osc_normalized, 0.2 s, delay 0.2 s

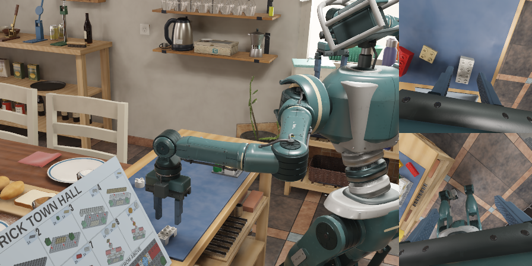R 322 -141 317, 0 0 -100, 0 -100 0, 110. L 18 648 69, 0 0 -100, -81 -59 0, 48. Base. Camera -1013 1104 722, 83 -44 -35, -46 -89 2

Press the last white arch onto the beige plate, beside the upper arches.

[0.000, 0.000, 0.000, 0.000, 0.000, 0.000, -1.00, 0.000, 0.000, 0.000, 0.000, 0.000, 0.000, 0.13, 0.000, 0.000, 0.000]
